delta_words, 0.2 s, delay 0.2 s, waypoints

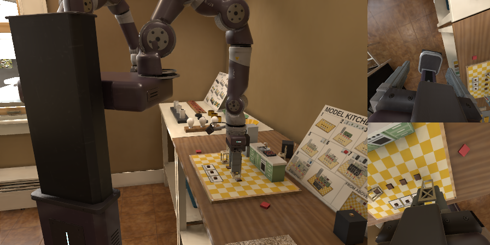R 171 408 841, 0 100 -2, 3 -2 -100, 29. L -217 237 1285, 0 100 0, 94 0 -34, 94. Base. Camera 493, -1 28 96, 100 2 0

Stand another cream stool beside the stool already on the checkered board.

R left 1 away 60 tipaway 1 ccw 4 close 11 L right 0 tipaway 0 B500500500
